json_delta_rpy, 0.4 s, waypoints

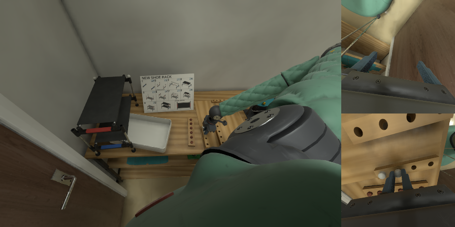R 360 -562 847, 7 10 -99, -81 58 0, 18. L 155 298 697, 49 -6 -87, 21 98 5, 110. Base. Head -38 50. Camera 112 -52 1655, 51 -40 -77, -62 -79 0

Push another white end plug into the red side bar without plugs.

{"right": {"position": {"x": 4.0, "y": 7.4, "z": 53.5}, "rotation": {"roll": -0.1, "pitch": 0.0, "yaw": 0.5}, "grip": 0.00}, "left": {"position": {"x": -0.1, "y": 0.0, "z": 0.1}}, "base": {"forward": 0.0, "left": -0.1, "turn_left": 0.0}, "head": {"pan": 0.1, "tilt": 0.0}}
